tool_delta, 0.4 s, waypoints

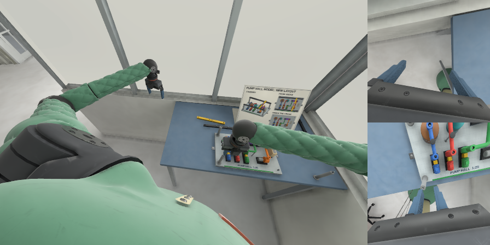R 232 598 270, 0 100 1, 99 1 -13, 26. L -206 585 732, 0 100 0, 86 0 -50, 110. Base. Camera 754, 0 78 62, 100 0 0

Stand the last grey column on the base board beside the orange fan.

R497650493500499496505 L500502499500500500500 B500500500
